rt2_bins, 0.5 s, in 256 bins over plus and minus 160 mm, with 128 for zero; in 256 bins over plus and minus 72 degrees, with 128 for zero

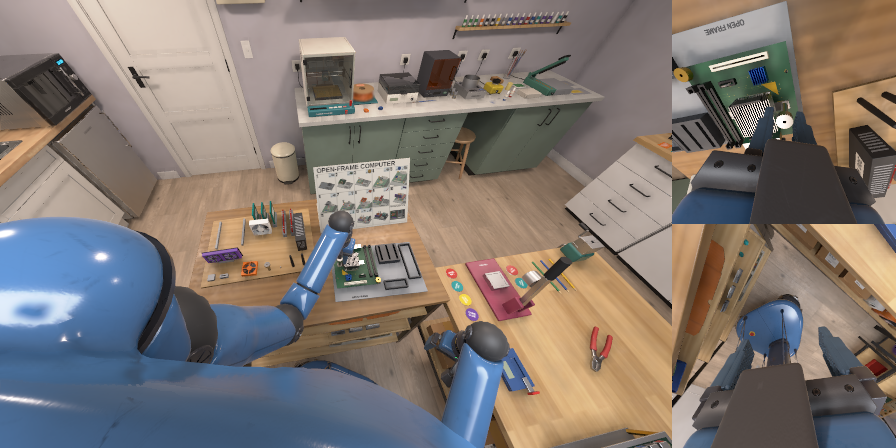R 300 -240 956, 0 0 -100, -26 -97 0, 94. L 505 156 943, 0 0 -100, -7 100 0, 30. Base. Head 20 52. Camera 101 26 1704, 58 21 -79, 34 -94 0

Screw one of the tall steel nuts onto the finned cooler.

0 128 128 128 128 128 128 0 128 128 128 128 128 189 175 128 128 128 128 128
